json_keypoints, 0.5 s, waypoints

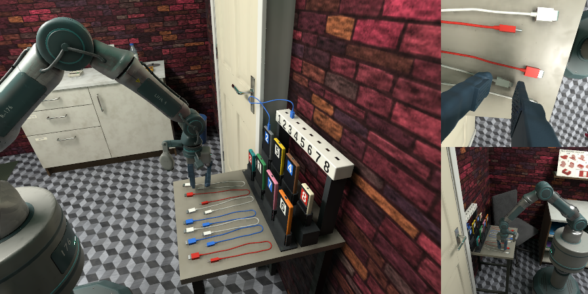R 589 126 769, -6 1 -100, -99 16 6, 35. Base. Camera 559 -602 1360, 15 84 -52, 97 -22 -6
{"arm": {"points": [596.2, 124.9, 888.5, 615.6, 121.4, 767.0, 561.8, 130.0, 770.5]}, "base": [0.0, 0.0, 0.000]}

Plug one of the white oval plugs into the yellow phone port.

{"arm": {"points": [595.6, 124.5, 881.4, 614.0, 121.8, 760.1, 563.1, 129.5, 763.1]}, "base": [0.0, 0.1, 0.000]}
